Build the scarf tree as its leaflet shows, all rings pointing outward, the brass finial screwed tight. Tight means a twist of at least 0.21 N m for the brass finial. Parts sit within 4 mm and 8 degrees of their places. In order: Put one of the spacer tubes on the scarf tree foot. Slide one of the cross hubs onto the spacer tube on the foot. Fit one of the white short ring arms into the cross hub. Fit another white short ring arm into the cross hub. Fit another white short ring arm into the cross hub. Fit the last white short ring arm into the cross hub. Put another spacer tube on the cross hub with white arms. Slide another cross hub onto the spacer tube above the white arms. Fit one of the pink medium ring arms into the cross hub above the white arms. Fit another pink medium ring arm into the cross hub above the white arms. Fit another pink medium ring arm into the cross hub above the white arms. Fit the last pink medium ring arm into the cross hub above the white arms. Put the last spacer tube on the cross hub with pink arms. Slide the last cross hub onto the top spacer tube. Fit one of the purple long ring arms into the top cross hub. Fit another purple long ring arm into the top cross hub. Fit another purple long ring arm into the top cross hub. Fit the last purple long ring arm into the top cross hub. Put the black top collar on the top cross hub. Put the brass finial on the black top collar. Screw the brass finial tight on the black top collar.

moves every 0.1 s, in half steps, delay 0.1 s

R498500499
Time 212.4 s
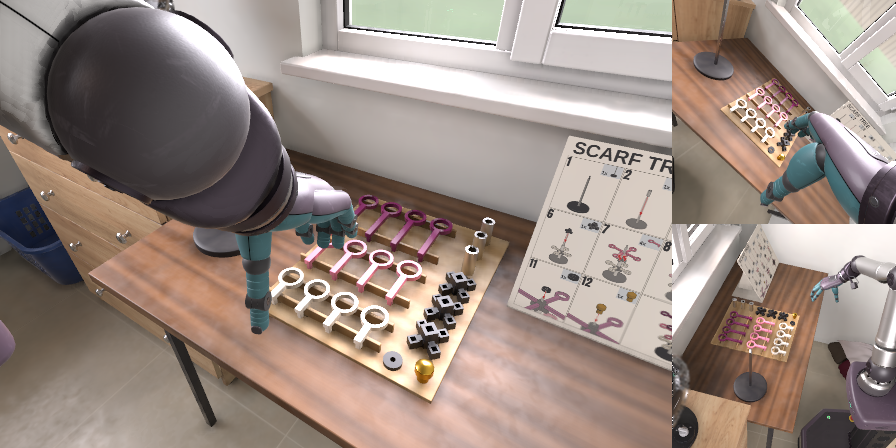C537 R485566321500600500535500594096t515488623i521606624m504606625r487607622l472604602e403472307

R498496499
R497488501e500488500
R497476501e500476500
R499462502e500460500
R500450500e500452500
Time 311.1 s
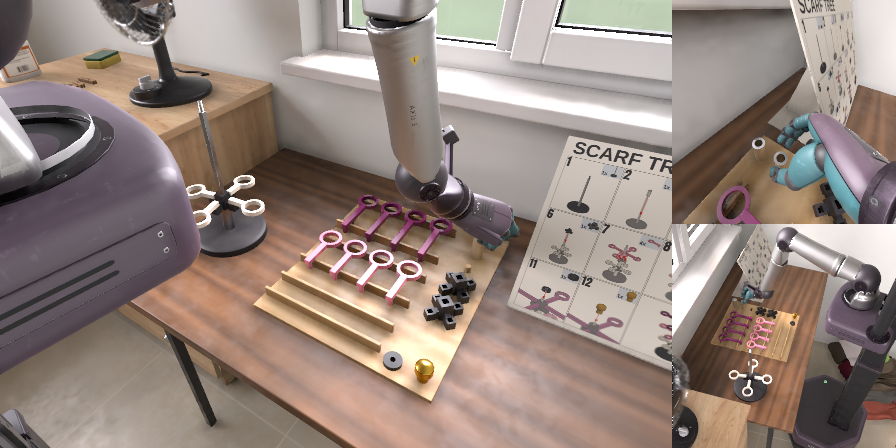C537 R563621402516585550595500470037t515520625i524572625m507573625r490540566l479539560e508494367

R499526497
R499512497
hold
hold
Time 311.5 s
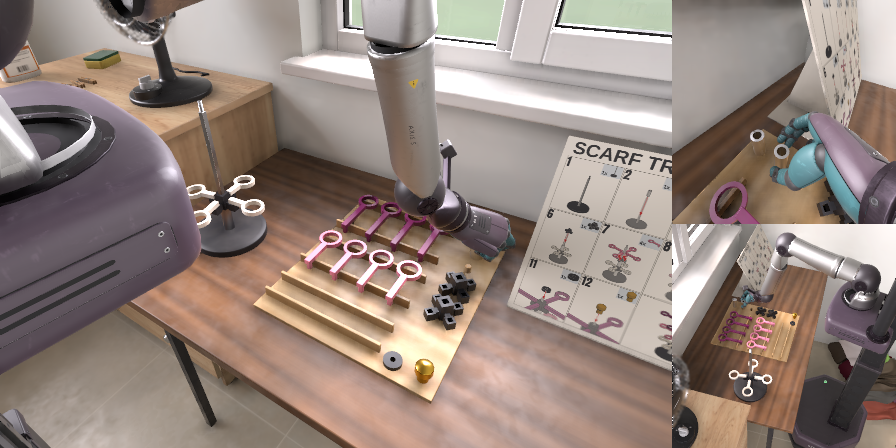C537 R563626402516585550595500470037t515520625i524572625m507573625r490540566l479539560e508500367

Rt500506500i500496500m500495500
hold
Rt500506500i500496500m500495500
Rt500505500i500496500m500495500
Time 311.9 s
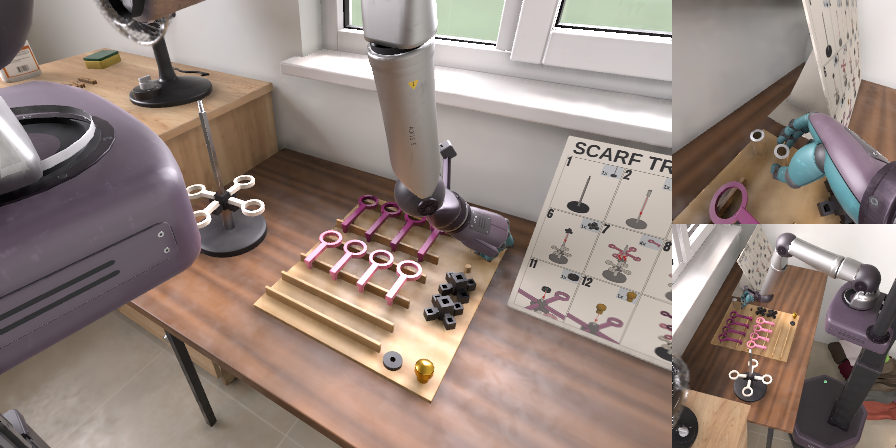C537 R564626402516585550595500470029t515525625i524569625m507569625r490540566l479539560e508500367

Rt500505500i500496500m500495500
Rt500505500i500496500m500495500
Rt500505500i500496500m500495500
Rt500500499i500496500m500500499
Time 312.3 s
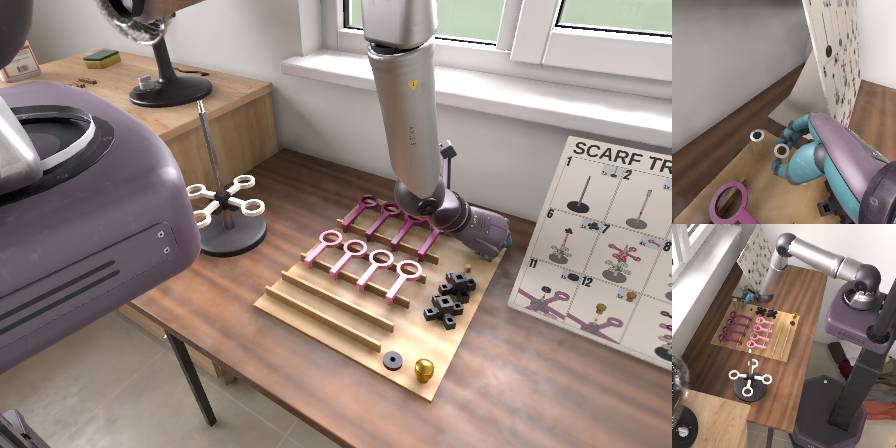C537 R564626402516585550595500470020t515529625i524565625m507565626r490540566l479539560e508500367

Ri500496500m500500499
Rt500500499i500495500
Rt501508499i499500500m500496500
Rt501513498i499499499m499494499r500500497l500501498
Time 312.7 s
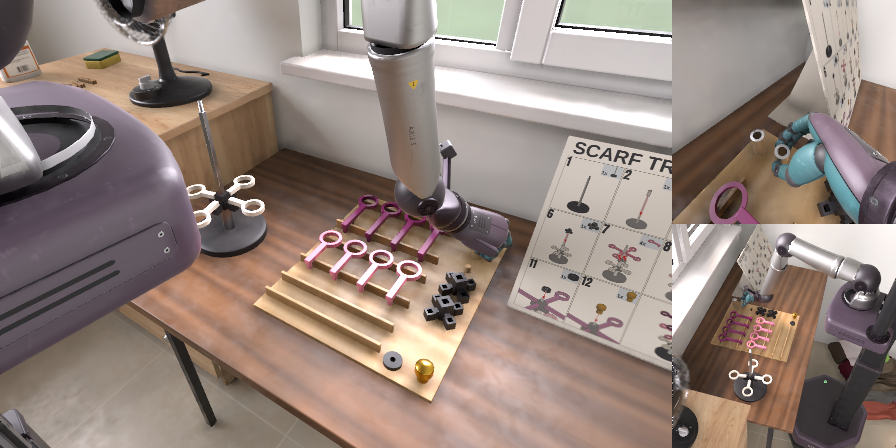C537 R564626402516585550595500470019t515528624i524561626m507565625r490540566l479539560e508500367

Rt501511498m500495499l501500497
Ri500497499m500494498r500500497l501501497
Rt500509498i500496499r500500497l501501497
Rr500500497
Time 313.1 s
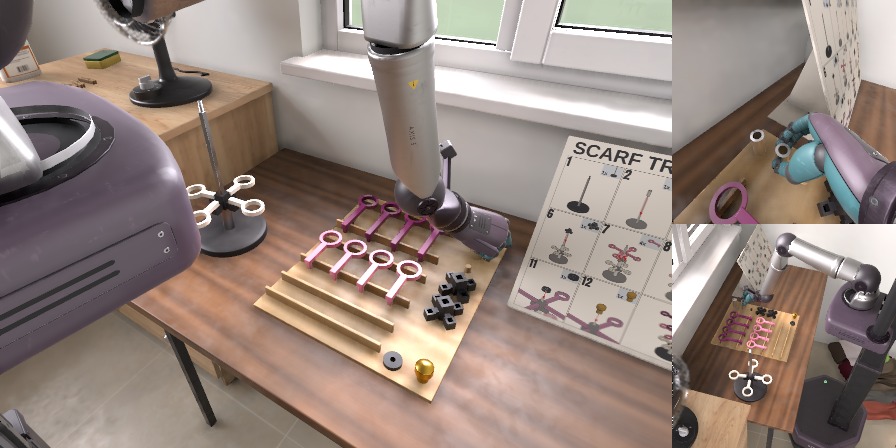C537 R564626402516585550595500470016t516532625i524562625m507564626r490540563l479540557e508500367

Rr500500497l500500498
Rt499509497m499494497r500500497l500500498
R499494497
R498474499i499497499r500501497l500501498
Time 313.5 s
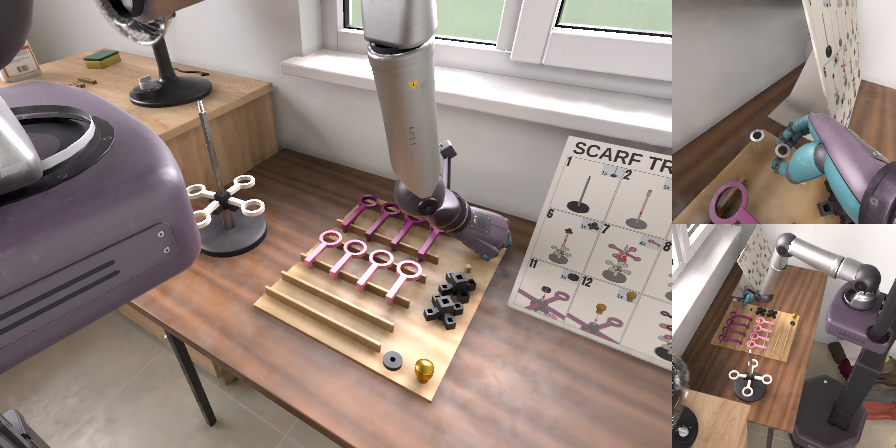C537 R564626402516585550595500470016t516532625i524561625m506564625r490540559l479540554e508500367

R493450501500498500500
R467426508501490498500
R434414515499480497500r499501499l500501498
R397410525497470496500
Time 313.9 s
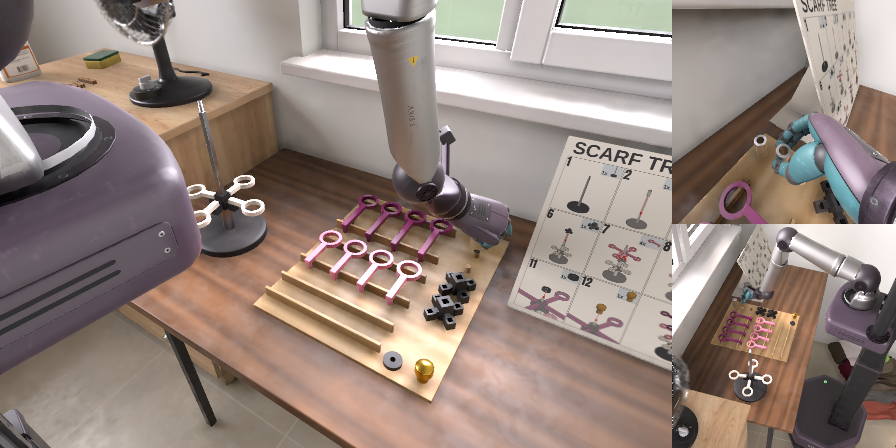C537 R561618403515585551596500472016t515532624i523561625m506564625r490541557l479541552e508493367

R371408532497462496500t499510497m500493498r499501499
R355410535498456499500t499512497i500497499r500502499
R351410531498454499500t499513496i500496498m500492497
R350412528497454501500i499496499
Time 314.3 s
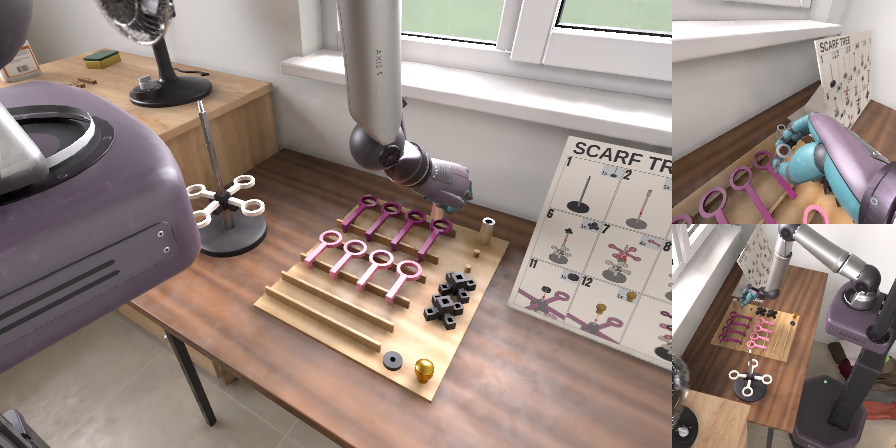C537 R539603408505585552600498493016t515532624i524561625m506564626r490543556l478542551e502476368

R349412526499454502500i499496499
R349414526499454502500
R348414523499454502500
R348414520498454504500
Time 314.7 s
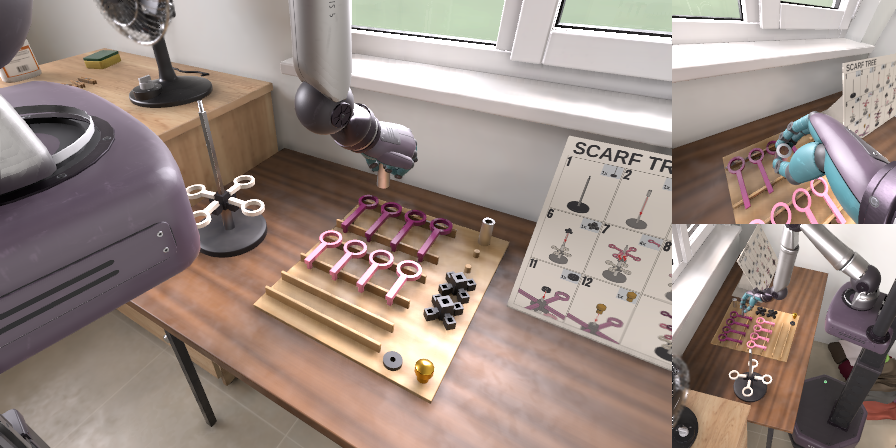C537 R514588413492586550598498520015t515532624i523561625m506564625r490543556l478542550e494461367

R346414519498454504500
R347414517497454505500
R348416516495454504500
R350418515495456504500
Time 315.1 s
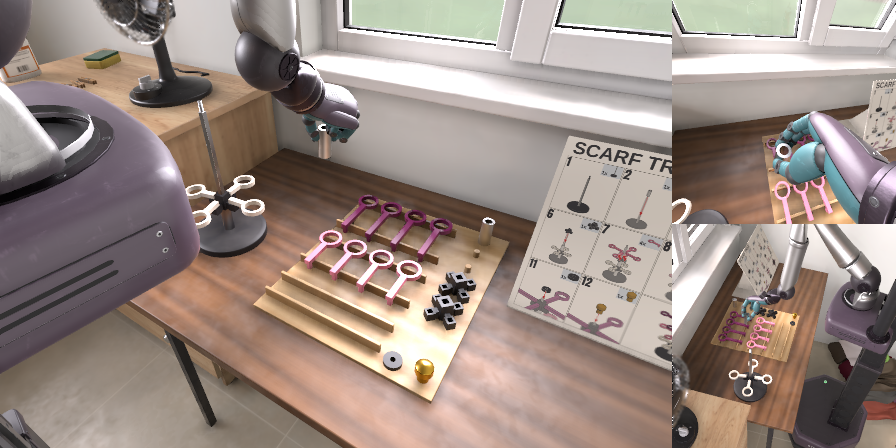C537 R487574417477587545589500545015t515532624i523561625m506564625r490543556l478542550e482446364

R356422513496458503500
R362426514498462504500
R369428513499464502500
R378434513501470503500
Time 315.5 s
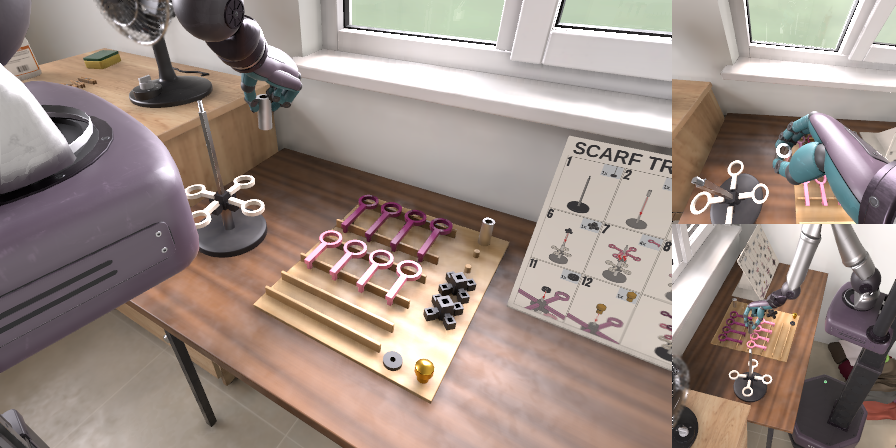C537 R462561419467587536576502565015t515532624i523561625m506564625r490543556l478542550e469434357

R388440512504474502500
R410456512507484504500
R435468509510492503500
R464482504t499511497m500491496
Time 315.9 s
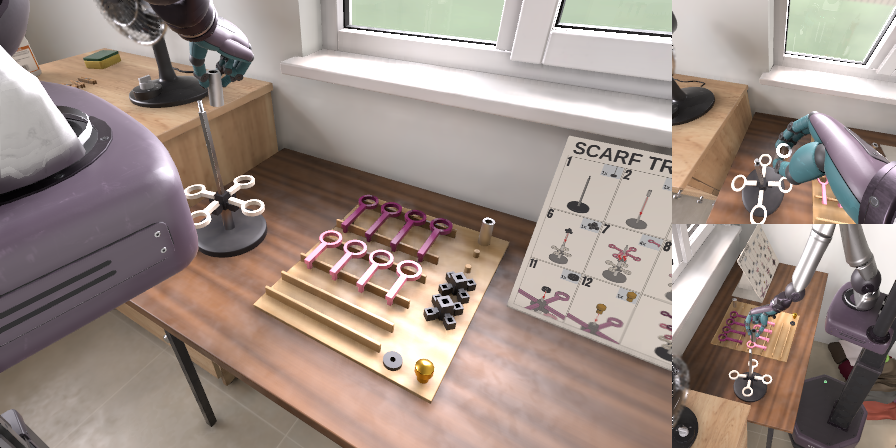C537 R444552422461586533567502574015t515532624i523561625m506564625r490543556l478542550e459427351

hold
hold
hold
hold
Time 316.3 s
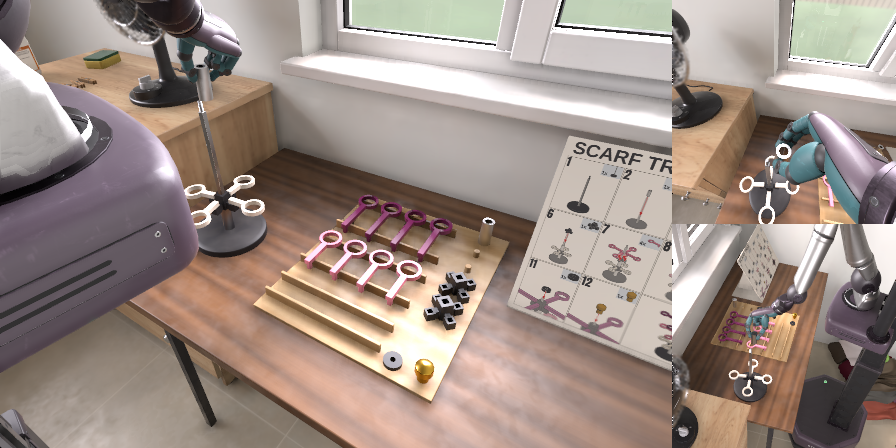C537 R441550422460585535566500575015t515532625i523560625m506563625r490543556l478542550e457426351

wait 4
R486500509497500496500
R474500520493500492500
R464504526492500489500
R466508523492500489500
